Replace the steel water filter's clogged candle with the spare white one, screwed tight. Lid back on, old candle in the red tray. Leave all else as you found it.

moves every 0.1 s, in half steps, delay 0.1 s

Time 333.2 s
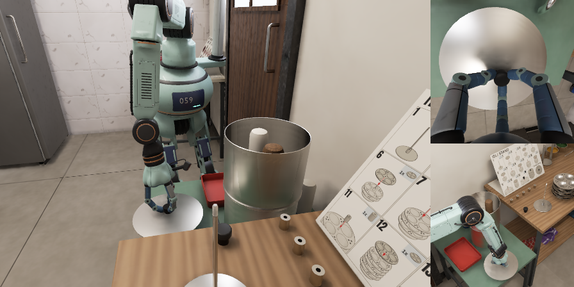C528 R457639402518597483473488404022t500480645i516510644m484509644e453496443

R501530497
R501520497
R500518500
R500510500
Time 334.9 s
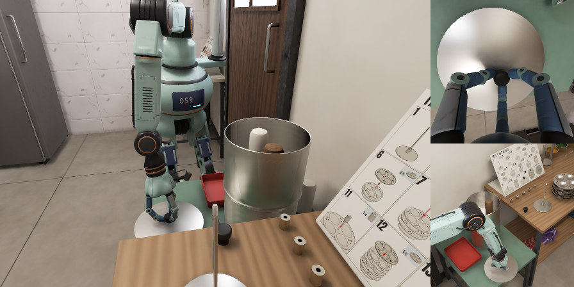C528 R458645402518597482473488404028t500477645i518511645m482510644e453502442

R500498500t500495500i505503500m495503500
R500478500t500492501i507504501m493504501
R502454499t500492501
R502426499501504502500t500496501i505502501m495503501
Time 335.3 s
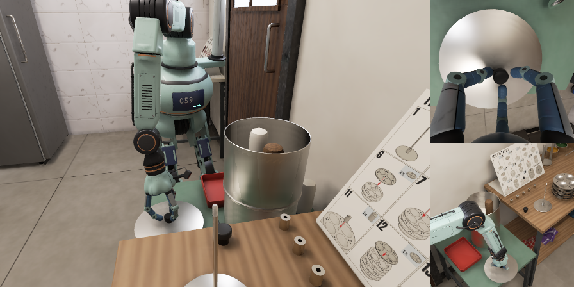C528 R458640402518597482473487405041t500470646i524514645m477514645e453497443

R504404500504508502500t500496501i506503501m494503501
R507400500505514501500m495503501
R510406501508520502500m496502501
R510410501509520504500
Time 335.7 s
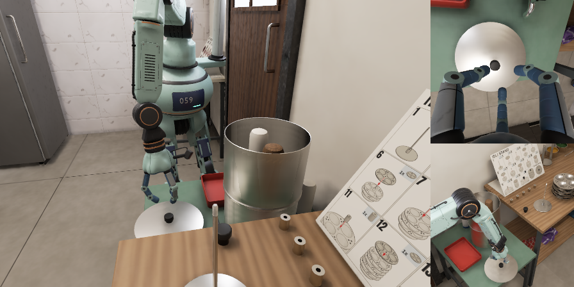C528 R459619401515597483464490407051t500467647i529517646m471517646e456478447

R511408498509520504500
R510404497509522504500
R511398498511524503500
R511390498512526505500
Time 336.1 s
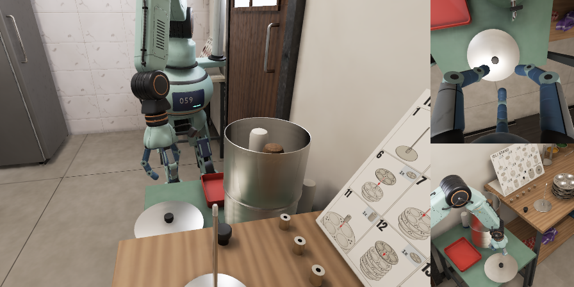C528 R461598401510599487449494414052t500466647i529517646m471517646e459461455

R512386497512528505500
R515390494512530505500
R519394489511532503500
R528404484511536503500
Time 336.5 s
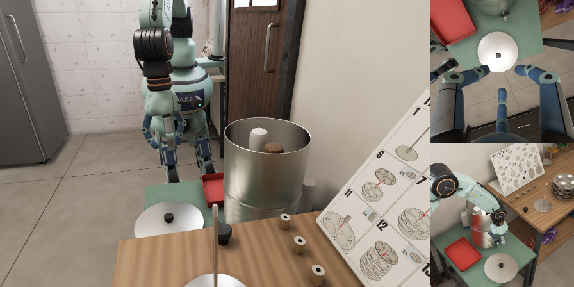C528 R464574400504600493431498428052t500466647i529517646m471517646e462448465

R536418479508540502500
R544430472508546502500
R552442470507550500500
R563454466507554500500
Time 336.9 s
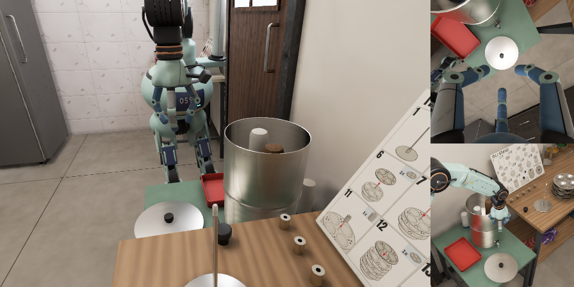C528 R473558394501600498411500455052t500466647i529517646m471517646e467445468

R573464462505560501500
R585478462503566501500
R593490465502568499500
R602498469502572499500
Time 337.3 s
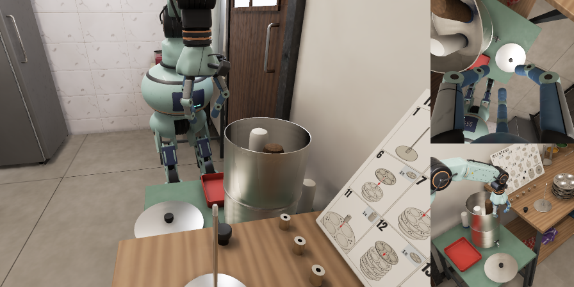C528 R491553386500600501400500501052t500466647i529517646m471517646e475451464

R608502472500574500500
R612504479500576500500
R610506487499574498500
R598506494499566498500
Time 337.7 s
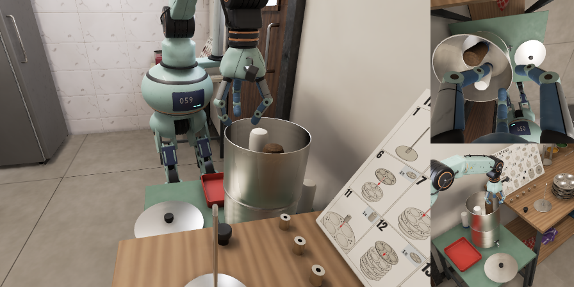C528 R518553382500600500419500559052t500466647i529517646m471517646e486462459

R584504497500556500500
R561502502500542500500
R540502502499528498500
R519500501499514498500
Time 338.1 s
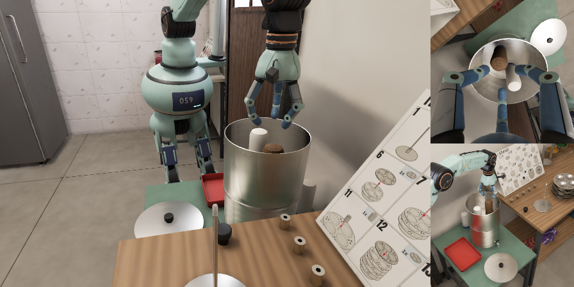C528 R529554382500600500439500579052t500466647i529517646m471517646e493469459

hold
hold
hold
hold
R500520500
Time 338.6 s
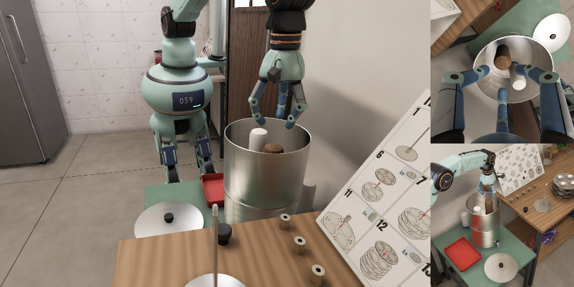C528 R530554382500600500440500580052t500466647i529517646m471517646e494469459

R500540500
R501550502
R501550502
R500542500
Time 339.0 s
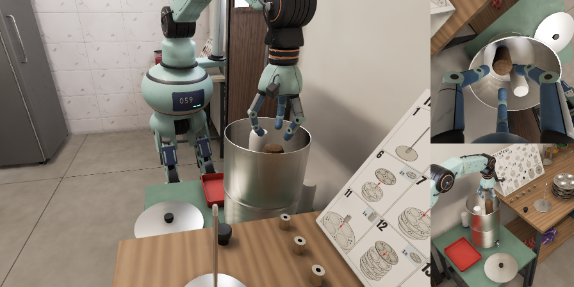C528 R530564382500600500440500580052t500466647i529517646m471517646e494473457

R498536501
R500530500
R500528500
R500526500
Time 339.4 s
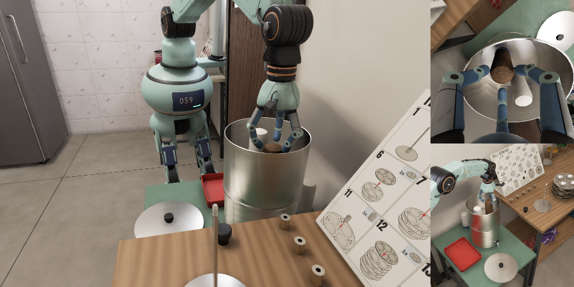C528 R530571382500600500439500580052t500466647i529517646m471517646e495476456

R500524500
hold
hold
R500500500t500505500i496498500m504498500
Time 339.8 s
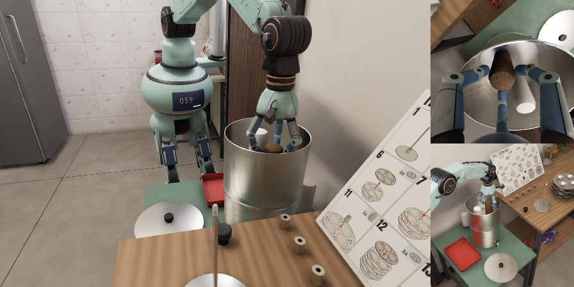C528 R530574382500600500439500580052t500466647i529517646m471517646e495478456

hold
Rt500505500m504498500
Rt500502500i499500500m501499500
Rt500512495i486491494m515491494
Rt500524490i472484486m528483485
Rt500531484i464479477m536479476
Rt500530485i466480478m535479477
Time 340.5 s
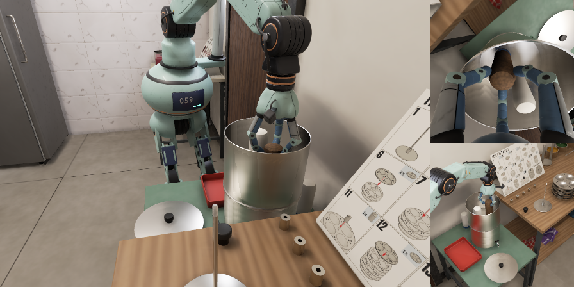C528 R530574382500600500439500580043t500471646i525515646m474515646e495478456

Rm535479478
Rt500529486i467480479
Rm534479478
R500500500500492500500
R500500500500450500500
R500500500498406501500
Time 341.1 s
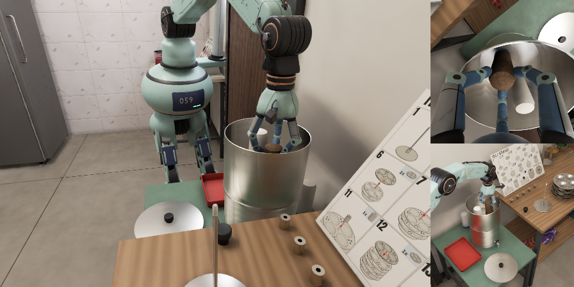C528 R529574382500600500428500569043t500471646i523516646m473514646e495478456

R501500502498384501500
R501500502500380500500i470478479m537482478
R501500502500378500500
R499500503500380500500
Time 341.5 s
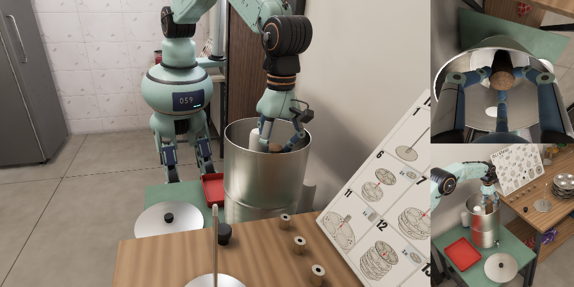C528 R530574382500600500401500488043t500471646i524515646m474515646e495478456

R499500503498380501500
R500500500497382499500
R500500500500380500500i467480479m533480479
R500500500500382500500
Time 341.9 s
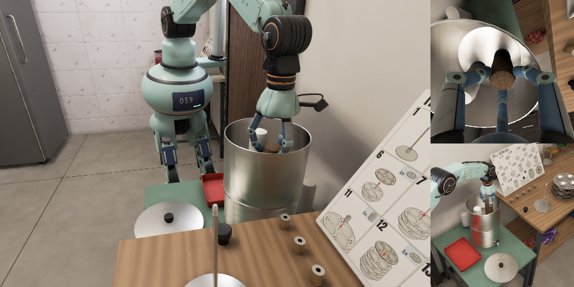C528 R530574382500600500458500409043t500471646i525514646m475516646e495478456

R500500500500382500500
R498500501500382500500
R500500500497380499500
R500502500497380499500
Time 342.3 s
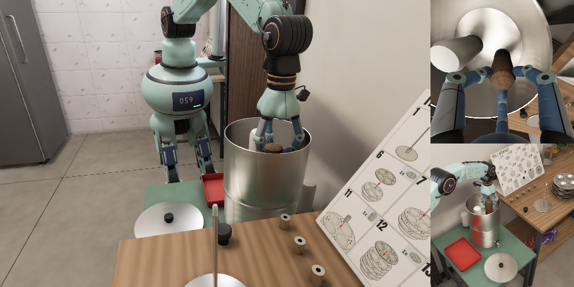C528 R530574382500600500534500406043t500471646i525515646m475515646e495477456

R500500500500380500500
R500500500500382500500
R500502500500382500500
R500502500498382501500
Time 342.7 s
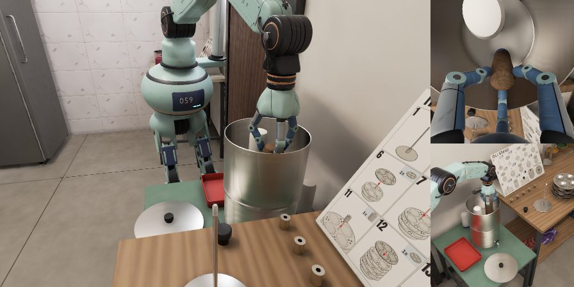C528 R530574382500600500595500468043t500471646i525515646m475515646e495478456

R500500500499380498500m533479478
R500500500499378498500
R500502500500382500500
R500502500498382501500
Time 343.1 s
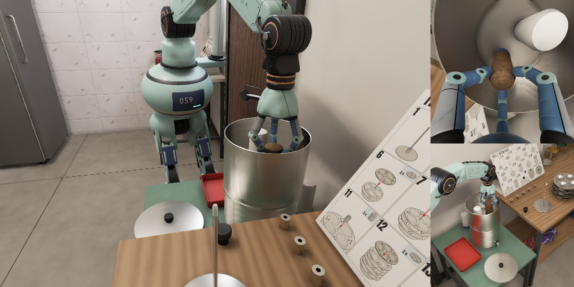C528 R530573382500600500584500555043t500471646i525515646m474515646e495478456

R500502500500380500500
R500502500500382500500
R500502500499380498500
R500502500499390498500t500522491i474483486m527484486
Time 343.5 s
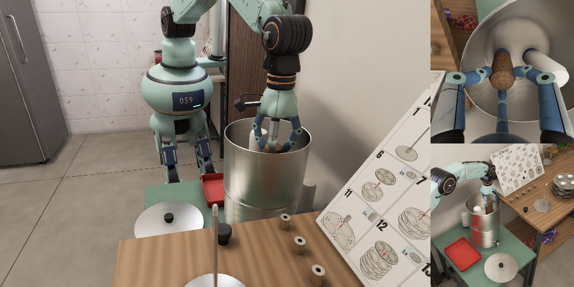C528 R530573382500600500509500600043t500471646i525515646m474515646e495477456

R500502500500430500500t500508498i491494497m510494497
Rt500499500i501501500m499501500
Rt500497500i502501500m498501500
R500502500500500500500
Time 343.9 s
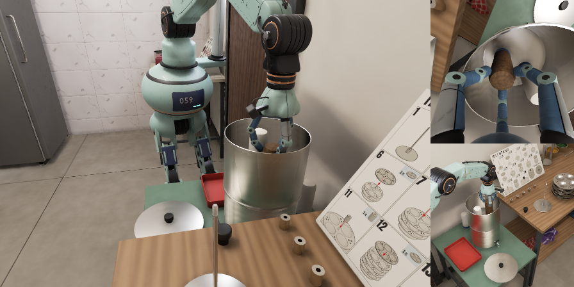C528 R530573382500600500478500598048t500468646i527516646m472516646e495477456

hold
R500500500500510500500
R500496500500552500500
R500490500500594500500
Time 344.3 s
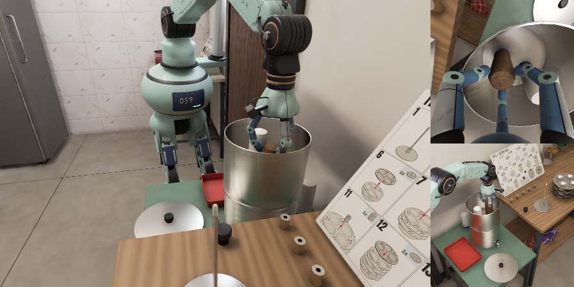C528 R530573382500600500494500600049t500467646i527516646m472517646e495477456

R500492500500616500500
R500496500502620499500i501501500
R500500500502618499500t500499500m499500500
R500500500502618499500i502501500
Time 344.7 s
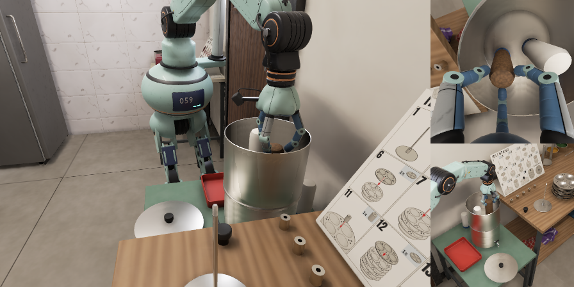C528 R530572382500600500573500568050t500467646i528516646m472516646e495476456

R500500500500620500500m499501500
R500500500501620502500
R500500500502618499500
R500502500502618499500
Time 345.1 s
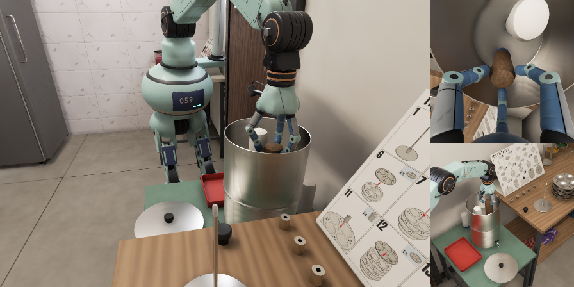C528 R530572382500600500599500485052t500466646i529517646m471517646e495476456

R500500500502620499500
R502500499502618499500
R500500500500618500500
R500500500500620500500
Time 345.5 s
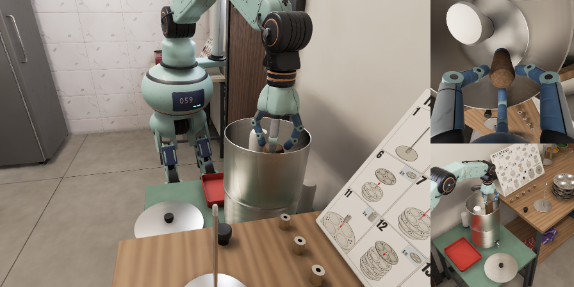C528 R530572382500600500549500413052t500466646i529517646m471517646e495476456

R500500500502618499500
R500500500502618499500
R500500500502618499500
R500500500500618500500
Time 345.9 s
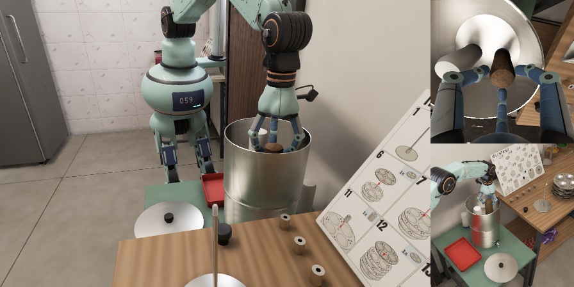C528 R530572382500600500463500407052t500466646i529517646m471517646e495477456

R500500500500620500500
R500500500502620499500
R500500500502620499500i500500501
R500502500501618502500
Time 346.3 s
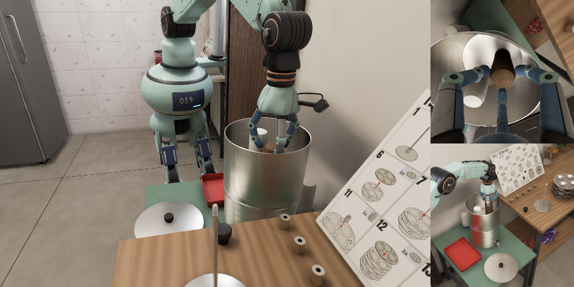C528 R530572382500600500404500472052t500466646i529517646m471517646e495477456

R500506500501618502500
R500510500500610500500t500504500i496498500m503498500
R500508500500570500500i495497500
R500502500500524500500t500504501
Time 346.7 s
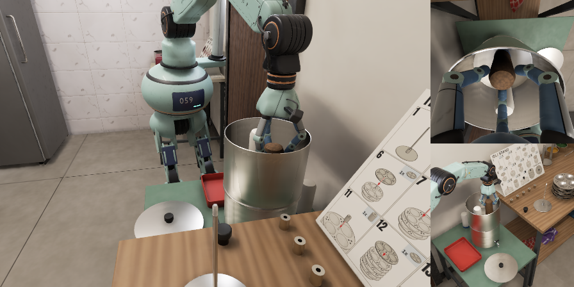C528 R530573382500600500411500545048t500468647i528516647m472516646e495478456

Rt500501500i498499499m500499500
Rt500511496i484491494m514492495
Rt500523490i471484484m527484486
R500502500500492500500t500530485i464479476m535479478
R500500500500450500500i465479477m534480479
